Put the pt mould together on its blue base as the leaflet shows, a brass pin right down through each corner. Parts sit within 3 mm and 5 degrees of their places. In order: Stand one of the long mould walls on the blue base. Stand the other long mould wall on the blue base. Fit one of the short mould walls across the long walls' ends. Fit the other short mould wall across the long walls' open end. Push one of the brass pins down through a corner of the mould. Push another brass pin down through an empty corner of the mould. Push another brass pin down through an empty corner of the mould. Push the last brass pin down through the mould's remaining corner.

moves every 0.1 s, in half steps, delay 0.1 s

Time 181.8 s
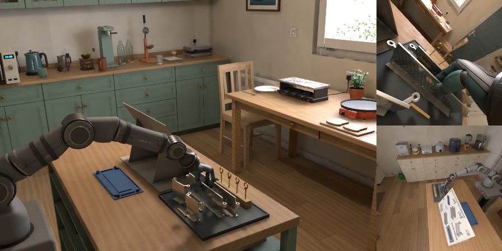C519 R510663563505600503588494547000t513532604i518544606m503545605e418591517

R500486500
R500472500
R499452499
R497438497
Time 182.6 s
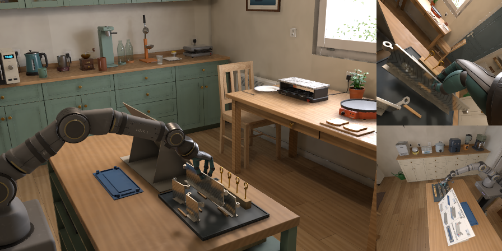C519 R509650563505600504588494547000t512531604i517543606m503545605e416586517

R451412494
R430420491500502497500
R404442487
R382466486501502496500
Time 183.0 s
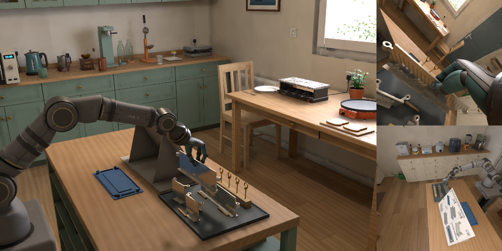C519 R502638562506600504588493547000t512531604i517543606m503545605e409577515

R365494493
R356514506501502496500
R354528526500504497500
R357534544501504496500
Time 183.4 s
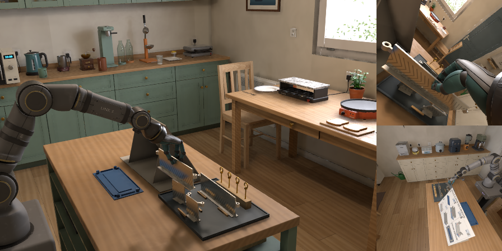C519 R482636562508600504589491546000t512531604i517543606m503545605e393564512

R360534558
R364534569503502497500
R367534577503504497500
R371534586503504497500
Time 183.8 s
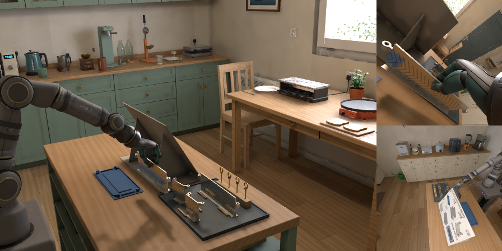C519 R461642570511599504589489544000t512531604i517543606m503545605e380560514

R374532588501504496500i500494498
R377530591501504496500
R378530592502504494500
R378530595
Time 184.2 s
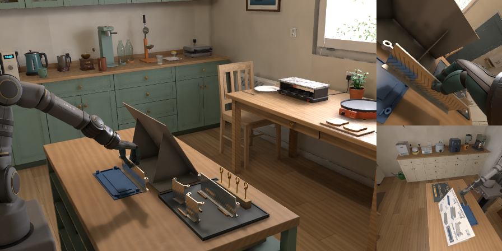C519 R442648584513599504590487542000t512532604i518543606m503545605e367561522

R380530597502502494500
R383530596501502496500
R389530592501502496500
R402530584501502496500
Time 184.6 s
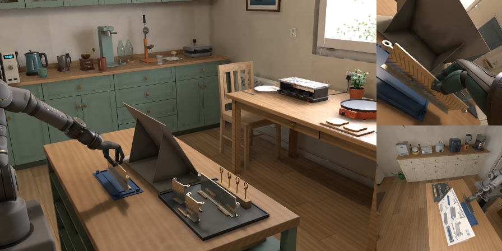C519 R424652599516599505590484540000t512532604i518543606m503545605e355566531

R426530563
R451528540501502499500
R476520518
hold
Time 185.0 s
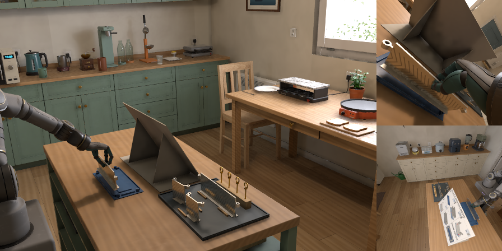C519 R412657608517598505590482539000t512532604i518543606m503545605e348572537

R497502503
hold
hold
hold
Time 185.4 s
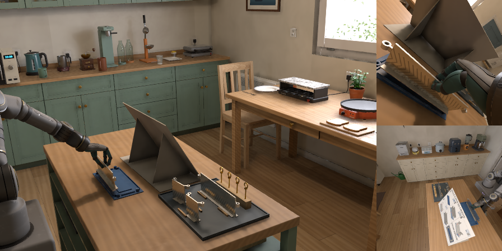C519 R412658609517598505590482539000t512532604i518543606m503545605e347573538

hold
hold
hold
R503496497
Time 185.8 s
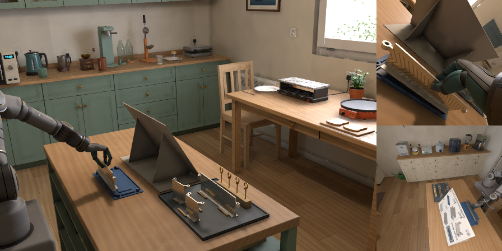C519 R412658609517598505590482539000t512532604i518543606m503545605e347573538

hold
hold
hold
R503500500501498493500
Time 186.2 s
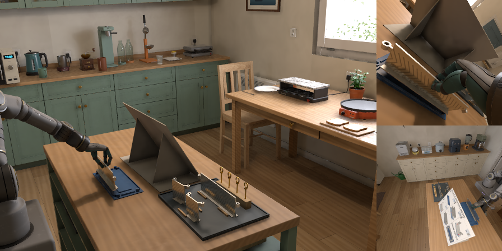C519 R412658609517598505590482539000t512532604i518543606m503545605e347573537

R501502501501496487500
R501508501499494486500
R500510500
R501514499
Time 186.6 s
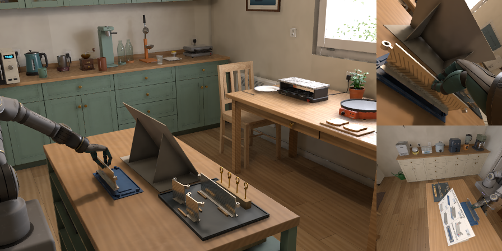C519 R412659609522597506588477541000t512532604i518543606m503545605e344575538

R501514499
R498510496
R494506495501500501500
R491504498
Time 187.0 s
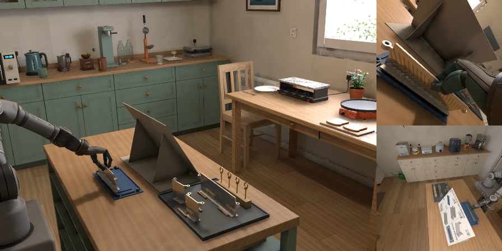C519 R412661609524597506588476542000t512532604i518543606m503545605e342577540

R493504502502502504500t502510497
R500506503499502507500
R507508504498500514500
R511510502495500517500
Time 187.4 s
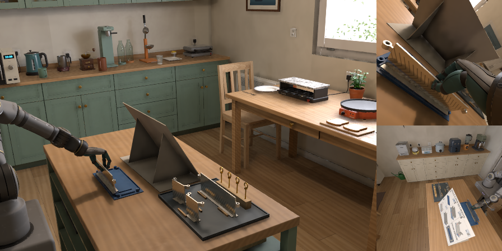C519 R411662609521597506589478541000t513532605i518543606m503546605e342577540

R514508502497500519500
R513504501498500514500
R510502501498500511500
hold
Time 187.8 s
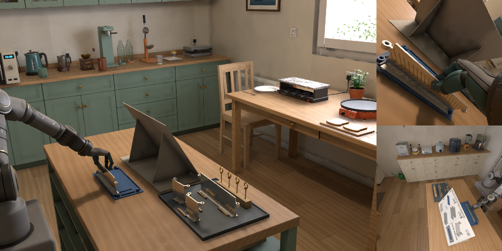C519 R412664610513599504590486541000t513532605i518544606m503546605e349575540

hold
hold
hold
hold
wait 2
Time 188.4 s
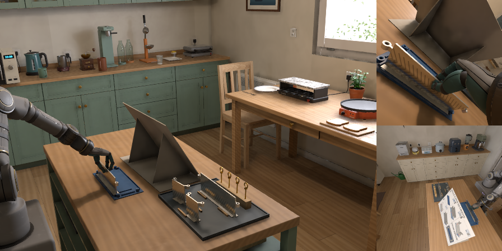C519 R412664610511599503590489541000t513532605i518544606m503546605e351574540

R501500499t501505499i500496499m500499500
Rt499500500i500499500m500499500
Rt500499500i500501500m500501500
Rt500498500i500502500m500502500
Rt500498500i500505501m500503500
Rt500498500m500503500
Rt501492499i500514499m500508500
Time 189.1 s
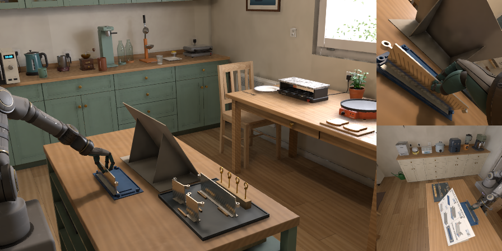C519 R412664610511599503590489541004t512529605i518544606m503548605e351574540

Rt501488500i500520498m500512500
Rt500490500i500516499m500511500
Ri500508499
Ri500501500
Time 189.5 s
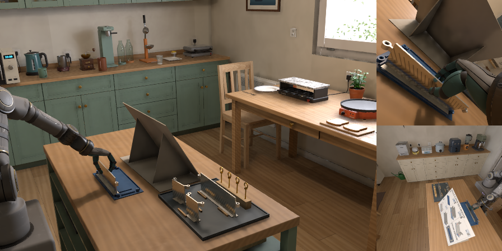C519 R412664610511599503590489541028t513519605i518561605m503559605e351574540

hold
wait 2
R503492500
R501476499
R514456491
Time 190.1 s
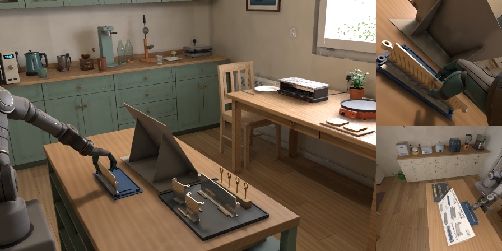C519 R412664610511599503590489541032t513517605i518562605m503561605e351574540

R531436477
R558436455499500499500
R587448435497498497500
R610468418496498496500
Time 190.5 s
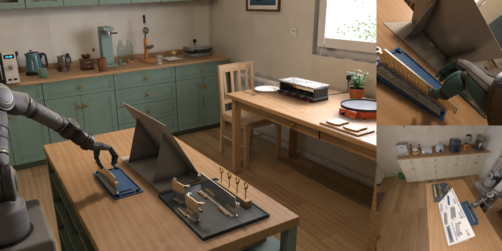C519 R416656608511599503590489541032t513517605i518562605m503561605e354570536

R626482409496498496500
R633490407494498498500
R639494409494498498500
R642494412496498496500
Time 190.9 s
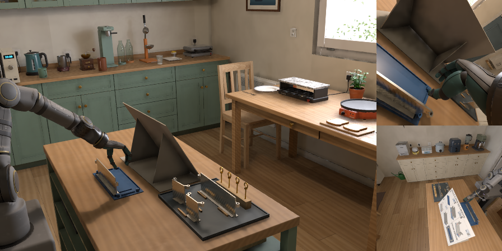C519 R433652595513599501590488543032t513517605i518562605m503561605e362566531

R645494418494498495500
R647494422494498495500
R650494427496498496500
R655496431496498496500
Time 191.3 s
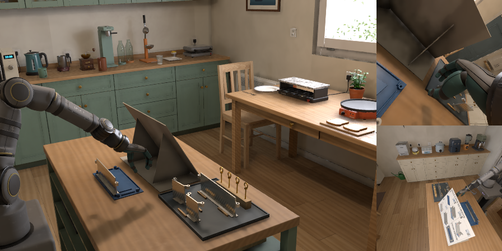C519 R455651582515599498589488544032t513517605i518562605m503561605e374565529

R656494435496498496500
R659494441496498496500
R661494445496498496500
R661494451497498495500
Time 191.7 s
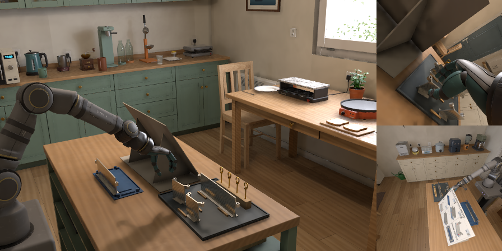C519 R478651573516599495588488546032t512517605i518562605m503561605e390568525

R663494455497498495500
R659498462497498495500
R655506467
R632516472498500496500
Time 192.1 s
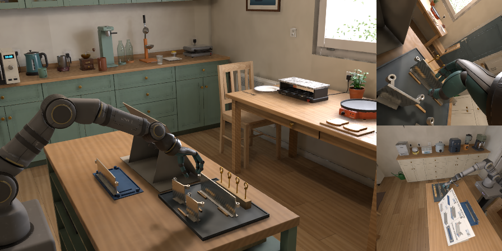C519 R502650567519598493587487547032t512517605i518562605m503561605e408578520

R594528479
R554530487
R525522493499500499500
R511510496499500499500
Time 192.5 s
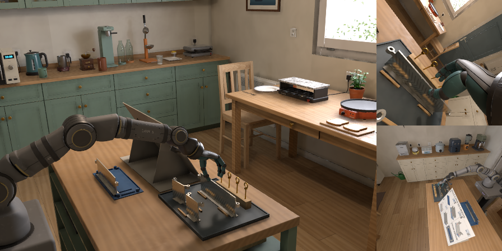C519 R519653563520598492587486548032t512517605i518562605m503561605e419594518

hold
hold
hold
hold
hold
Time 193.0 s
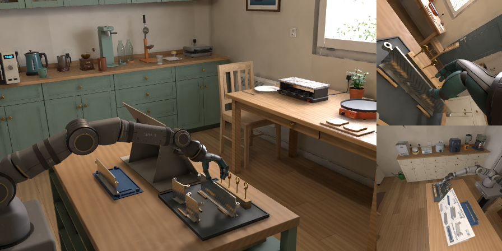C519 R520655563520598492587486548032t512517605i518562605m503561605e420596518

hold
R499500499
hold
R497500500
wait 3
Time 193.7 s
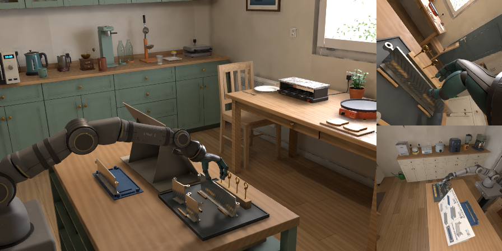C519 R520655563520598492587486548032t512517605i518562605m503561605e420595518

hold
R501508499t500507500i500495500m500495500
R501520499
R501538499t500506500i500495500m500495500
R500550500500502500500t500505500i500495500m500495500
R500550500t500505500i500495500m500495500
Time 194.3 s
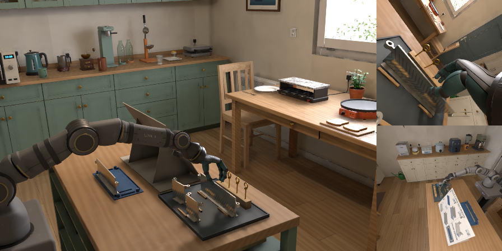C519 R520657563520598492587486548021t513523605i518557605m503557605e420596518

R500542500t500505500i500495500m500495500
R500528500t500505500i500495500m500495500
Rt500506500i500495500m500495500
Rt500506500i500495500m500494500
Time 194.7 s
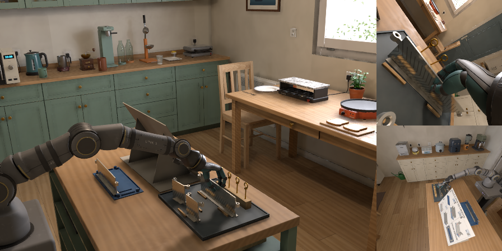C519 R520664563520598491587486547010t513529605i518551605m503551605e421599520

Rt500506500i500495500m500494500
Rt500500499i500494500m500494500
Rt500502499m500498499
Rt501508497i499497498m500497498
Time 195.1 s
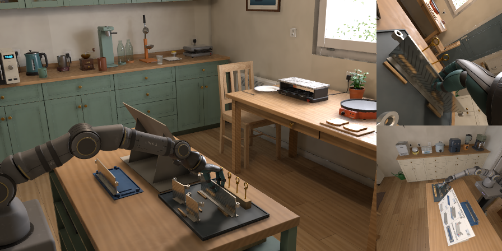C519 R520665563520598491587486547001t513532606i518546606m503546607e421600520

Rt501513496i499497498
hold
Rt501511497i500496498m501497498
R500496497t501509497m501496498
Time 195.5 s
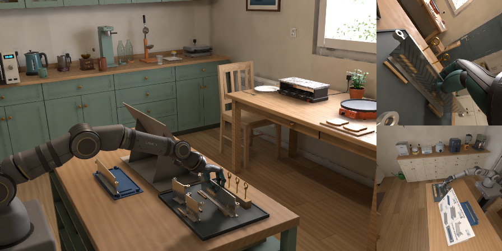C519 R520665563520598491587486547000t512533605i517546606m503546606e421600520

R500486497
R499472499
R499452499
R496436499
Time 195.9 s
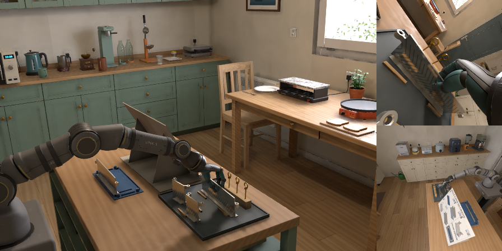C519 R520664563520598491587486547000t513534605i518546605m504546606e421599519

R490424499
R483418498
R469414496499500501500
R456414496
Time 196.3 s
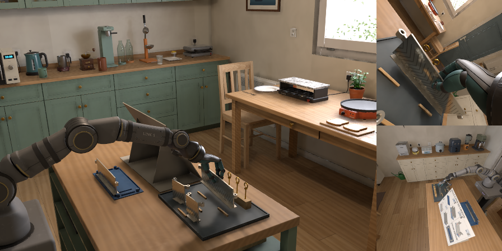C519 R519654563520598491587486547000t513534605i518546605m504546606e419593518

R436420494497500503500
R416430492
R397448489496498504500
R380468487
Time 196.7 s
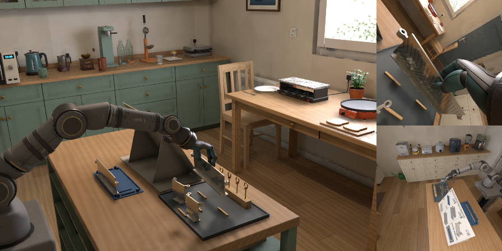C519 R511642562520598490587487547000t513534605i518546605m504546606e412581517

R366488488496498504500
R358506492495500506500
R355520510495500506500
R358530534495498509500
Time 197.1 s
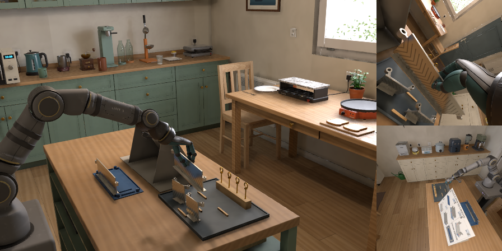C519 R492639561518598489587489548000t513534605i518546605m504546606e398568515

R365534562495498509500
R373536583493498507500e452492527
R384536598495498506500
R392534607495498506500
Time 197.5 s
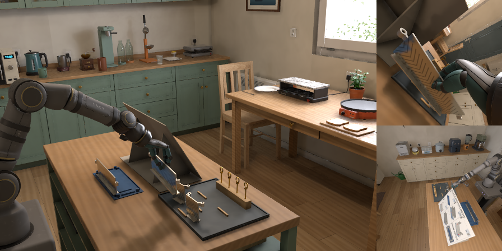C519 R471643568514598486587494549000t513534605i518546605m504546606e386563517

R396534614495498506500
R402532619495498506500
R405534622
R408532625496498504500
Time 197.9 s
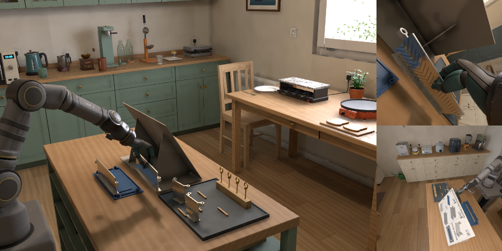C519 R455649585512598483587498550000t513534605i518546605m504546606e383565524

R411532624496498504500
R414530627495498506500
R419530621
R427530609496498504500
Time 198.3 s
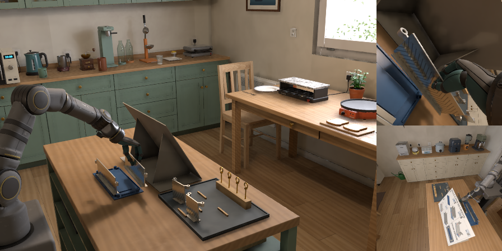C519 R441654604510598481586501551000t513534605i518546605m504546606e381572535

R444528584
R462526555
R480518528
R492510512501500501500
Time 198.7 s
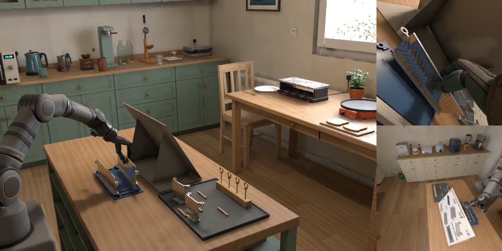C519 R431659619508597479586504551000t513534605i518546605m504546606e380581545

hold
hold
hold
hold
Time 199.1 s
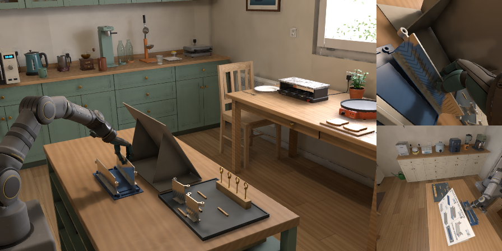C519 R430660620508598479586504551000t513534605i518546605m504546606e380582546

hold
hold
hold
hold
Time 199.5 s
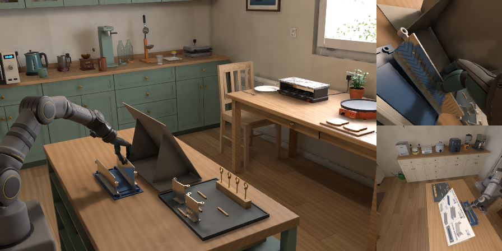C519 R430660620507598480586504551000t513534605i518546605m504546606e380582546

R501496499
hold
Rt499508498m500495498
hold
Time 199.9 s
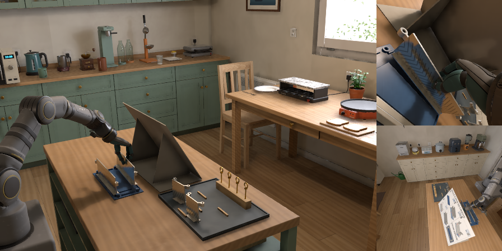C519 R430660620507598480586504551000t513534605i518546605m504546606e380582546

hold
hold
R500500497493494502500
R500502497487490502500
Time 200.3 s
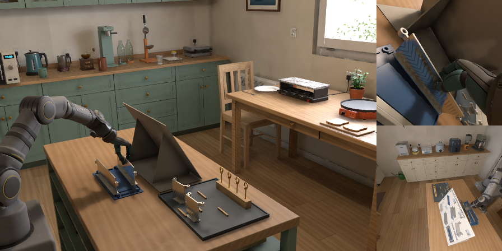C519 R430660620507598480586504551000t513533605i518546605m503545606e380582546

R500508497
R501510499
R501514499
R501514499
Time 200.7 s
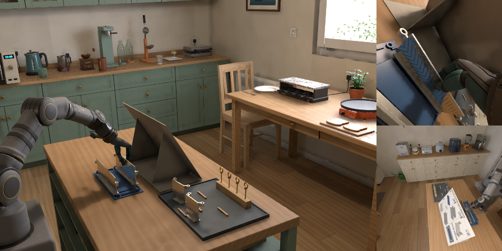C519 R430662620508596475583508555000t513533605i518546605m503545606e381584547

R504510501
R507506504
R507502507
R502502507503500497500
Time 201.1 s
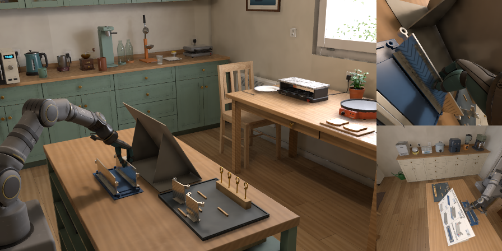C519 R431663620508596474583508555000t513533605i518546605m503545606e382585547

R497504503507500495500
R494508498511498491500
R493508493513498488500
R492510491513498488500
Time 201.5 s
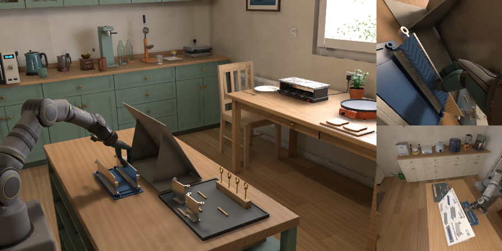C519 R431664621511597478583504555000t512533605i518546605m503545606e381585548

R492510491511500491500
R495510490508500494500t501509497m500497498
hold
hold
